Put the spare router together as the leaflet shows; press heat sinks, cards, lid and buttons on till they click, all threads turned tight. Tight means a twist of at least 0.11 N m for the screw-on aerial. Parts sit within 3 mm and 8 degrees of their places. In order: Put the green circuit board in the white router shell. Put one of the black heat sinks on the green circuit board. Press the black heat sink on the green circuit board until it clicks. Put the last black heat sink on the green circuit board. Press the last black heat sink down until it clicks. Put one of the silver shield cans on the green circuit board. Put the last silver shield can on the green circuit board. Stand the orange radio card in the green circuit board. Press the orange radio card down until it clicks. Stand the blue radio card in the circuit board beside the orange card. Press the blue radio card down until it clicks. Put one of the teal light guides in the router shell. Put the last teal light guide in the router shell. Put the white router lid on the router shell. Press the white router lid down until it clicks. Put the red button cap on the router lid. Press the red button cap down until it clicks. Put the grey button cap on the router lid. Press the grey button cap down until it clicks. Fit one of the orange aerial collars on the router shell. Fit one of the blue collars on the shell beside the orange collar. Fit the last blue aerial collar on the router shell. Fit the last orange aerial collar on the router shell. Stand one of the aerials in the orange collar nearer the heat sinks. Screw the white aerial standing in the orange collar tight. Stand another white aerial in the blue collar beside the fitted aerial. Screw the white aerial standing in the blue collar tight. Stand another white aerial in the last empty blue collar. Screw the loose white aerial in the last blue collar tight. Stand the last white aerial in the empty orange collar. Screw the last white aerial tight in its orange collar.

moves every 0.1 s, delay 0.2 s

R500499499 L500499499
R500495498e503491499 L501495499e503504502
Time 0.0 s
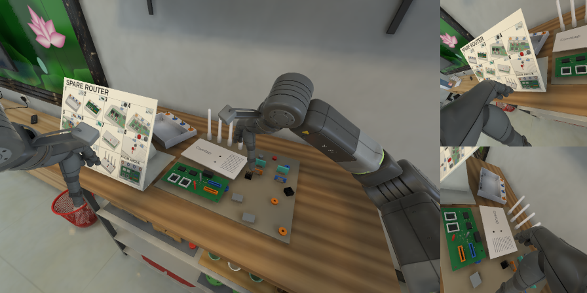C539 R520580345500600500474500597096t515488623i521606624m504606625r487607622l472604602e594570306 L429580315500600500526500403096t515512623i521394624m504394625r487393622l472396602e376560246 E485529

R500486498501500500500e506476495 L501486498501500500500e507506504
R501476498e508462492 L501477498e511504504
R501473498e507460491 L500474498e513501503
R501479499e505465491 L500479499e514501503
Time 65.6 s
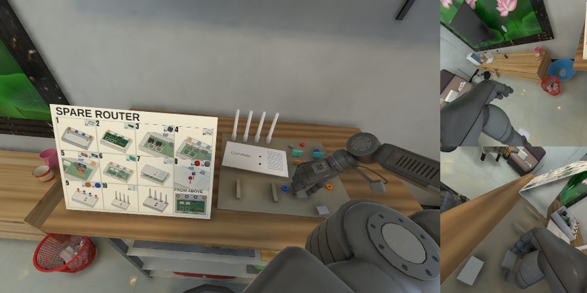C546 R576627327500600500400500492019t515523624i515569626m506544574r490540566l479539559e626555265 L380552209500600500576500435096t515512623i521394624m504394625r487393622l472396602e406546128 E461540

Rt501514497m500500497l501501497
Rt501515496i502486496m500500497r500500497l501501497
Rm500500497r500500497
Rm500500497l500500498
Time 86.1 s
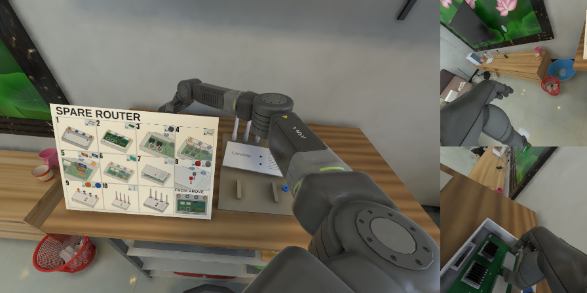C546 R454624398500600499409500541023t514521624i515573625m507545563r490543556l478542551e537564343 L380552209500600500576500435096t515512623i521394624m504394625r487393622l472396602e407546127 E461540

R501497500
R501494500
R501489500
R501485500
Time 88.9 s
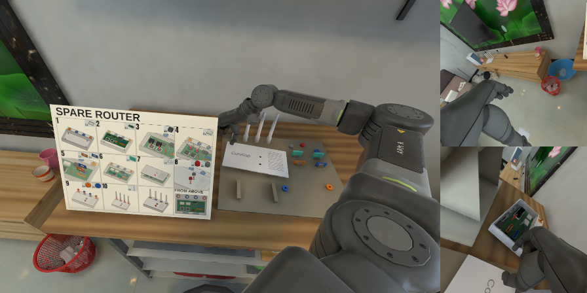C546 R520614369498600494403499523028t515517624i515577625m507543574r490540566l479539560e601555321 L380552209500600500576500435096t515512623i521394624m504394625r487393622l472396602e406546128 E461540

R564502492498495500500e527494468
R564502493498495499500e522497470
R563502494498495500500
R563502493498494500500
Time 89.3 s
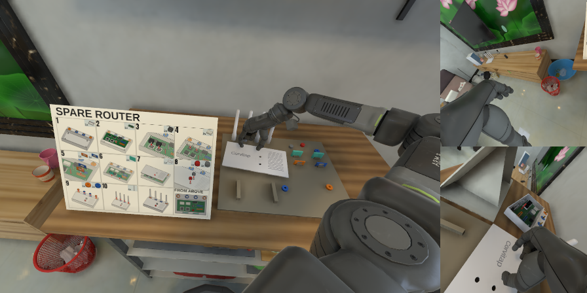C546 R541615366498600492402500517028t515517624i515577625m507543574r490540566l479539560e612553308 L380552209500600500576500435096t515512623i521394624m504394625r487393622l472396602e406546128 E461540

R564502493498494500500
R563501493498494499500
R563502493498495499500
R555501494498495499500
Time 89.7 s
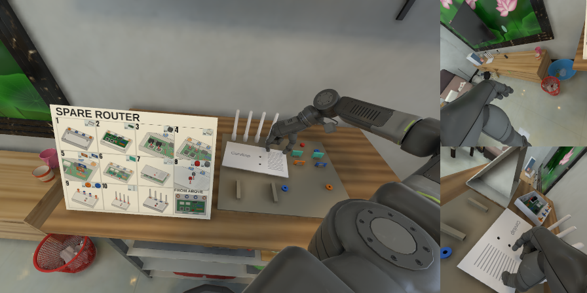C546 R570616363499599490400500509028t515517624i515577625m507543574r490540566l479539560e617551299 L380552209500600500576500435096t515512623i521394624m504394625r487393622l472396602e406546128 E461540

R543501495498496500500
R526500497
R512500499
hold
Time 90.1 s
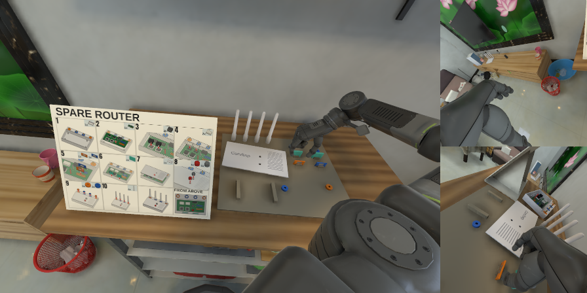C546 R585617361499599488400499505028t515517624i515577625m507543574r490540566l479539560e618551296 L380552209500600500576500435096t515512623i521394624m504394625r487393622l472396602e406546128 E461540

hold
hold
hold
R498500501
R497500501
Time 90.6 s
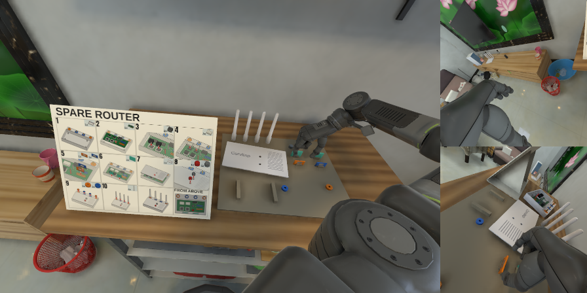C546 R585617361499599488400500505028t515517624i515577625m507543574r490540566l479539560e618551296 L380552209500600500576500435096t515512623i521394624m504394625r487393622l472396602e406546128 E461540

hold
hold
hold
R499507500
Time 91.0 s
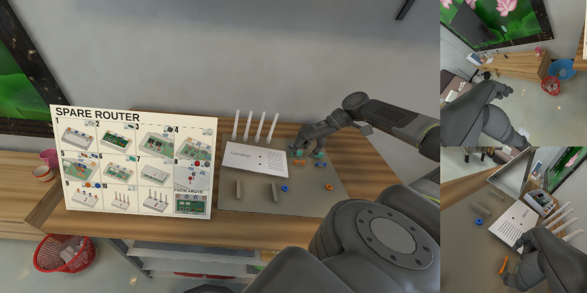C546 R585617361499599488400500505028t515517624i515577625m507543574r490540566l479539560e618551296 L380552209500600500576500435096t515512623i521394624m504394625r487393622l472396602e406546128 E461540

R499514500500500499500
R498518500
R498516501
R499512501
R500508501
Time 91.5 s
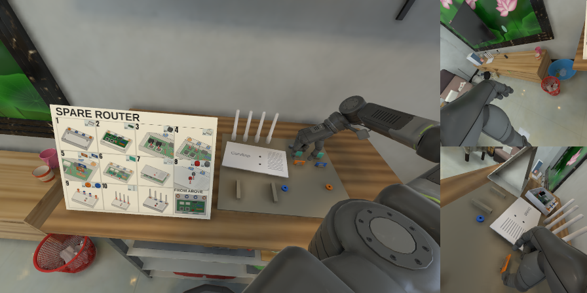C546 R585623361500599488400500505028t515517624i515577625m507543574r490540566l479539560e618551298 L380552209500600500576500435096t515512623i521394624m504394625r487393622l472396602e406546128 E461540

hold
hold
hold
Rt500503500i500497500
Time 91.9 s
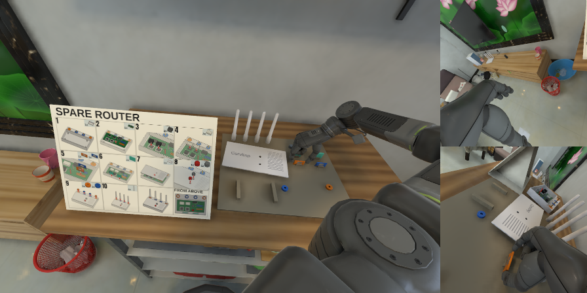C546 R585625361500599488400500505028t515517624i515577625m507543574r490540566l479539560e617552299 L380552209500600500576500435096t515512623i521394624m504394625r487393622l472396602e406546128 E461540

Rt500505500i500495500
Ri500495500
Rt500504500i500495500
Rt500501500i500498500
Rt500505500i501494499m500500499r500500498l500501499
Rt500506499i501493498m500500497r500500497l501500497
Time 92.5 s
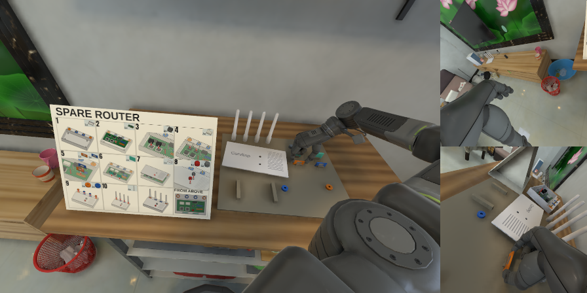C546 R585625361500599488400500505023t515520624i515573626m507543574r490540566l479539559e617552299 L380552209500600500576500435096t515512623i521394624m504394625r487393622l472396602e406546128 E461540

Rt501508499i501491499l501500497
Ri501492499m500500497r500500497l501500497
Rm500500497r500500497l501500497
Rm500500497r500500497
Rm500500497r500500497l500501498
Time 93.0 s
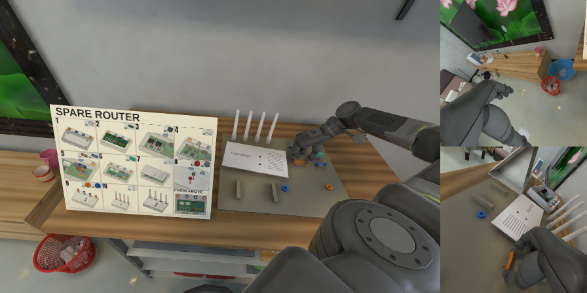C546 R585625361500599488400500505022t515521624i515571626m507543570r490540562l479539556e617552299 L380552209500600500576500435096t515512623i521394624m504394625r487393622l472396602e406546128 E461540

R499497500
R499492500m500500497r500501498l500501499
R496481500
R492467500m500501498l500501499e504501491
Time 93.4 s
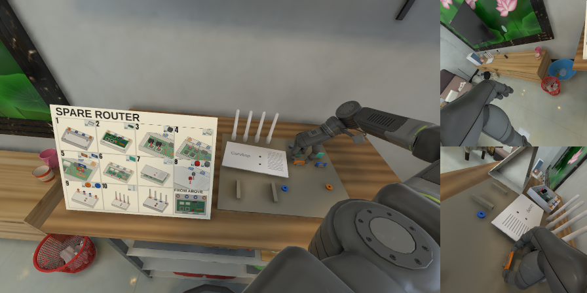C546 R585625361500599488400500505022t515521624i515571626m507543567r490540559l479540554e617551298 L380552209500600500576500435096t515512623i521394624m504394625r487393622l472396602e406546128 E461540

R478465501500502500500r499501499e503499493
R458475502500504500500
R442488503499506500500
R435495504500506500500
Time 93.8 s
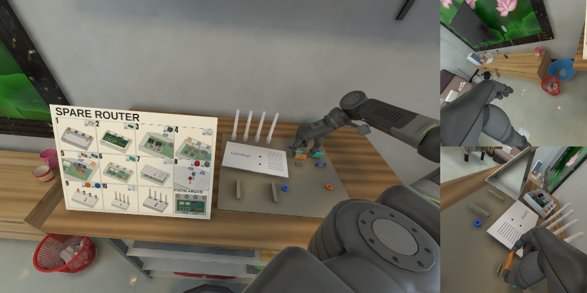C546 R577613361500599488400500507022t515521624i515571626m507544565r490541558l479541553e618551296 L380551209500600500576500435096t515512623i521394624m504394625r487393622l472396602e406546128 E461540

R434498504500507500500
R435499505500507500500
R436500508500507501500
R436499513500506501500
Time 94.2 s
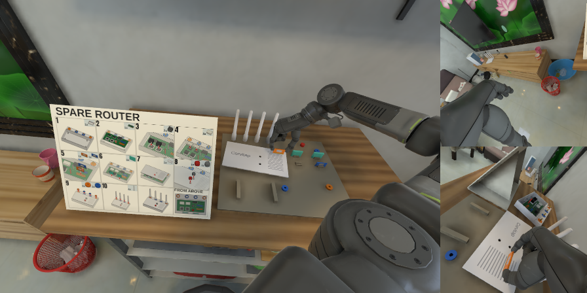C546 R555612362499599488401501515022t515521624i515571626m507544565r490542558l478541552e615551303 L380552209500600500576500435096t515512623i521394624m504394625r487393622l472396602e406546128 E461540

R437499516500506501500
R437499517500507500500
R437499517501507500500
R438499517501507500500
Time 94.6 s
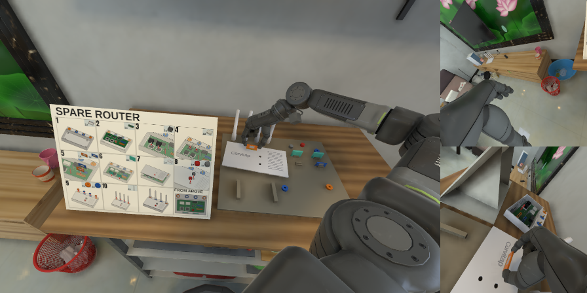C546 R527612368498599488403501524022t515521624i515571626m507544565r490542558l478541552e606554316 L380551209500600500576500435096t515512623i521394624m504394625r487393622l472396602e406546128 E461540

R437499517501507501500e462506534
R438499517500507501500
R438499515500506501500
R438500509500506500500
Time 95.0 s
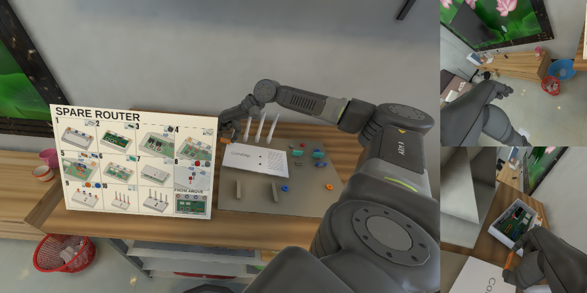C546 R503611374496599488406500533022t515521624i515571626m507544565r490542558l478541552e591557329 L380552209500600500576500435096t515512623i521394624m504394625r487393622l472396602e407546128 E461540

R446506503501506500500
R462518498501504500500
R481524496
R493520497500501500500
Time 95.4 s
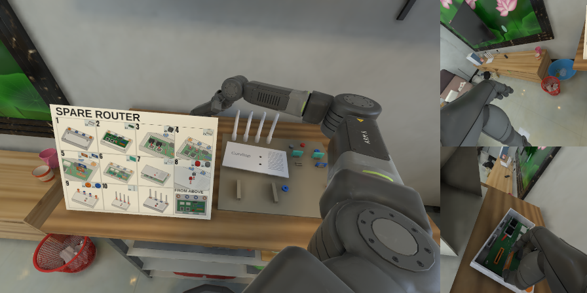C546 R483614376496599489408500540022t515521624i515571626m507544565r490542558l478541552e576559337 L380552209500600500576500435096t515512623i521394624m504394625r487393622l472396602e407546128 E461540

R499510499
R501504500
hold
hold
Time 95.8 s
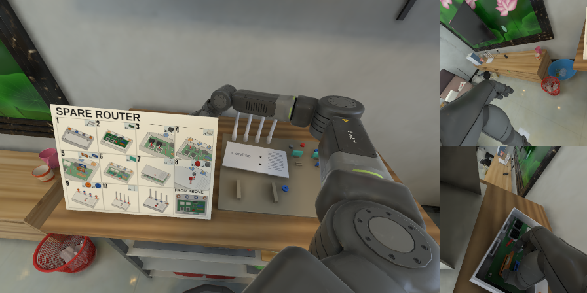C546 R480620375496599489409501540022t515521624i515571626m507544565r490542558l478541552e574561338 L380552209500600500576500435096t515512623i521394624m504394625r487393622l472396602e407546127 E461540

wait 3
R501499500
R502499500
hold
hold
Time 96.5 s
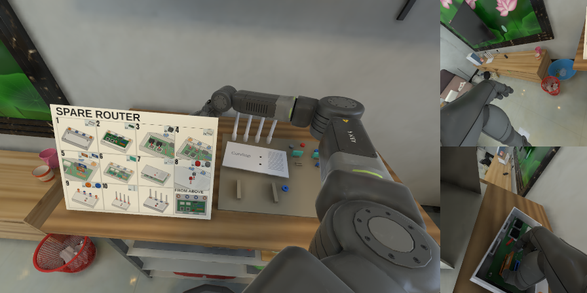C546 R481620375495599489409500541022t515521624i515571626m507544565r490542558l478541552e574561338 L380552209500600500576500435096t515512623i521394624m504394625r487393622l472396602e407546128 E461540

hold
R500502500
R500504500500500501500
R500504500
R500503500
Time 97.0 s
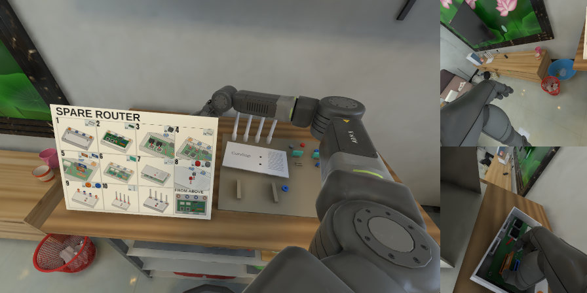C546 R481620375495599489409500540022t515521624i515571626m507544565r490542558l478541552e575561338 L380552209500600500576500435096t515512623i521394624m504394625r487393622l472396602e407546128 E461540

R500503500
R500503499
R501503500
R501503500
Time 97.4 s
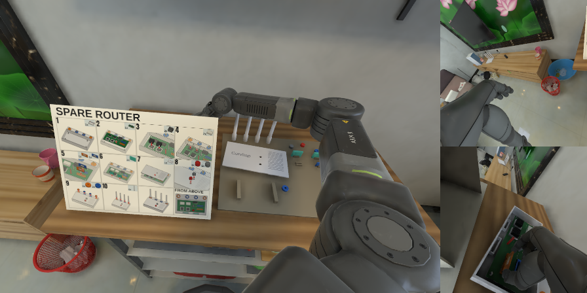C546 R481622375494599489409500541022t515521624i515571626m507544565r490542558l478541552e575562338 L380552209500600500576500435096t515512623i521394624m504394625r487393622l472396602e407546128 E461540

hold
hold
R500500500t501506499i500495499e499496501
R500498500t500502500i500498500
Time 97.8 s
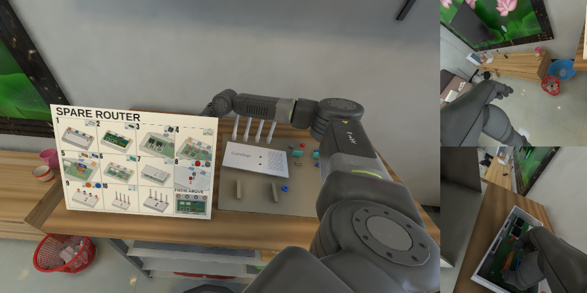C546 R481622375494599489409499541022t515520624i515571625m507544565r490542558l478541552e575562338 L380552209500600500576500435096t515512623i521394624m504394625r487393622l472396602e407546128 E461540

Rt500499500i500501500
R501497500t500499500i500501500
R501494500t500498500i500502500
R500491500t500498500i500502500
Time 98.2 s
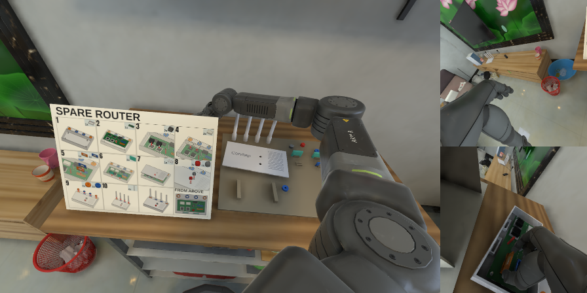C546 R481622375495599489409500540025t515519625i515573626m507544565r490542558l478541552e575561338 L380552209500600500576500435096t515512623i521394624m504394625r487393622l472396602e407546128 E461540

R499490500
R500492500i500502500m500499503r500500502l500500502
R500495500t500501500m500500506r500499504l500500503
Rt500501500m500500506l500500503
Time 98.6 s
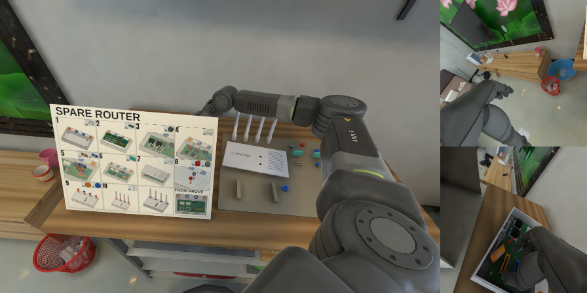C546 R481619375495599489409500540027t515517625i515575626m507544565r490541558l478541553e575560338 L380552209500600500576500435096t515512623i521394624m504394625r487393622l472396602e407546128 E461540

Rm499500506l501498504
R500499500r500500502
Rr500500502l501499503
R499499499t500498500i500502500m500500501r500500502l500500502
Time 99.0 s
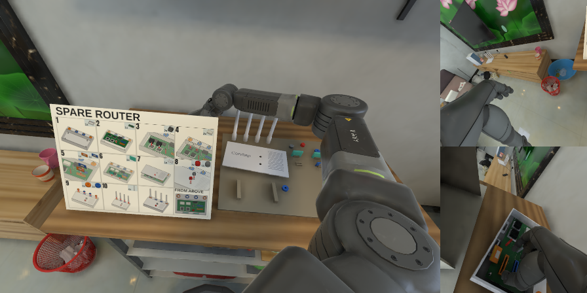C546 R481618375495599489409500540026t515518625i515576626m506543573r490540563l479539558e575560338 L380552209500600500576500435096t515512623i521394624m504394625r487393622l472396602e407546128 E461540

R496499497499498501500r500500502
R493500494498496501500i500501500r500500502
R491501492498495502500
R490504492498496502500
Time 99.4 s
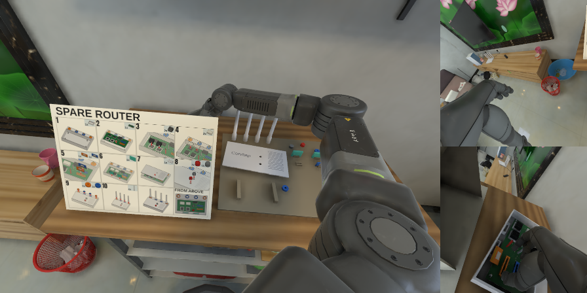C546 R480618374494599487408499538029t515517625i515577626m506543574r490540565l478539559e574560338 L380552209500600500576500435096t515512623i521394624m504394625r487393622l472396602e407546128 E461540

R492508493498497502500
R495511495498498501500
R498510498
R500507500
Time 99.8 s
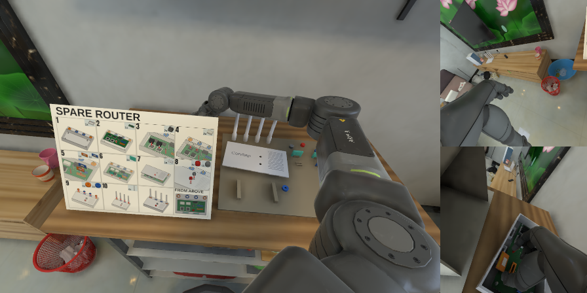C546 R476621371493599484406498534029t515516625i515577626m506543574r490540566l478539559e572562339 L380552209500600500576500435096t515512623i521394624m504394625r487393622l472396602e407546128 E461540

hold
hold
hold
R500500500
